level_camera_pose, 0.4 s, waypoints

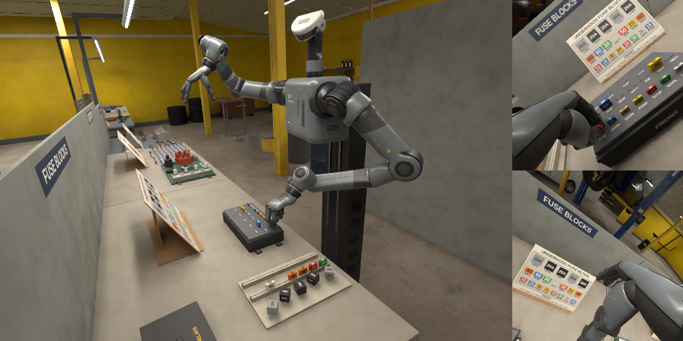R -247 78 1166, 0 100 0, -96 0 -28, 96, tips 17 -13 122, 29 106 123, 6 107 125, -18 107 121. L 35 554 920, -14 99 -5, 90 15 42, 0, tips 14 -49 120, 24 -57 125, 6 -52 123, -14 -43 56. Base. Camera 626, -2 33 94, 100 6 0
R438519541500600500404500472096t500500500i500500500m500500500r500500500 L509638480486599495590515542000t500500500i500500500m500500500r500500500 B500500500

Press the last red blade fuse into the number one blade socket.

R437520541500600500404500472096 L509638480489599496590512542000t510463473i498527487m500521486r500501500
